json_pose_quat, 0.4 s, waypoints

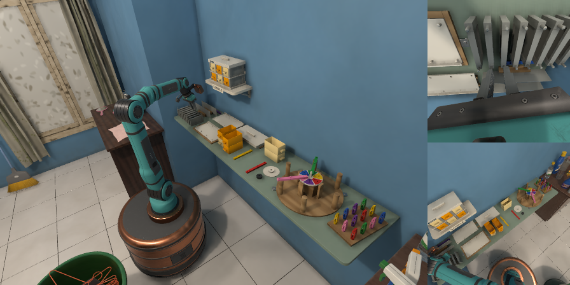R 202 553 967, 18 25 -95, -82 57 0, 20. Base. Camera 754 -1035 1718, -22 81 -55, 98 19 -11
{"arm": {"position": [0.202, 0.553, 0.967], "rotation": [0.137, -0.457, 0.876, 0.070], "gripper": 0.020}, "base": [0.000, 0.000, 0.000]}

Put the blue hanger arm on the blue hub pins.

{"arm": {"position": [0.191, 0.661, 0.933], "rotation": [0.014, -0.370, 0.929, 0.005], "gripper": 0.017}}
